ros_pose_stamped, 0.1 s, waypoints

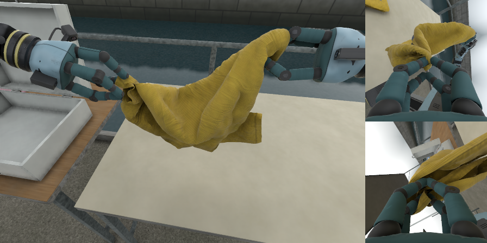R 468 -97 455, 25 96 -15, -49 -1 -87, 0, tips 19 -3 131, 19 6 133, -19 6 133, -19 -7 133. L 405 184 403, 21 -84 -49, -22 -53 82, 0, tips 19 15 129, 19 -1 130, -19 -5 131, -19 4 132. Base. Head 9 45. Camera 134 12 595, 70 11 -70, 15 -99 0
right_pose: {position: {x: 0.4684, y: -0.0967, z: 0.4546}, orientation: {x: -0.707, y: 0.277, z: 0.078, w: 0.645}}
right_gripper: {position: 0.0000}
right_thumb: {thumb_x: 0.0190, thumb_y: -0.0034, thumb_z: 0.1307}
right_index: {index_x: 0.0186, index_y: 0.0058, index_z: 0.1326}
right_middle: {middle_x: -0.0186, middle_y: 0.0061, middle_z: 0.1328}
right_ring: {ring_x: -0.0186, ring_y: -0.0074, ring_z: 0.1327}
left_pose: {position: {x: 0.4052, y: 0.1838, z: 0.4032}, orientation: {x: 0.863, y: -0.046, z: 0.146, w: 0.481}}
left_gripper: {position: 0.0000}
left_thumb: {thumb_x: 0.0190, thumb_y: 0.0145, thumb_z: 0.1294}
left_index: {index_x: 0.0186, index_y: -0.0011, index_z: 0.1300}
left_middle: {middle_x: -0.0186, middle_y: -0.0051, middle_z: 0.1314}
left_ring: {ring_x: -0.0186, ring_y: 0.0045, ring_z: 0.1315}
base: {forward: 0.0000, left: 0.0000, turn_left: 0.000}
head: {pan: 0.149, tilt: 0.779}

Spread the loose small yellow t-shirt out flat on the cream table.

right_pose: {position: {x: 0.4754, y: -0.0936, z: 0.4881}, orientation: {x: -0.714, y: 0.268, z: 0.016, w: 0.646}}
right_gripper: {position: 0.0001}
right_thumb: {thumb_x: 0.0189, thumb_y: 0.0183, thumb_z: 0.1167}
right_index: {index_x: 0.0186, index_y: -0.0299, index_z: 0.1067}
right_middle: {middle_x: -0.0186, middle_y: -0.0307, middle_z: 0.1070}
right_ring: {ring_x: -0.0186, ring_y: 0.0299, ring_z: 0.1069}
left_pose: {position: {x: 0.4056, y: 0.1842, z: 0.3760}, orientation: {x: 0.866, y: -0.029, z: 0.157, w: 0.474}}
left_thumb: {thumb_x: 0.0190, thumb_y: -0.0049, thumb_z: 0.1206}
left_index: {index_x: 0.0186, index_y: 0.0272, index_z: 0.1086}
left_middle: {middle_x: -0.0186, middle_y: 0.0269, middle_z: 0.1084}
left_ring: {ring_x: -0.0186, ring_y: -0.0277, ring_z: 0.1081}
base: {forward: 0.0000, left: 0.0004, turn_left: 0.000}
head: {pan: 0.149, tilt: 0.777}
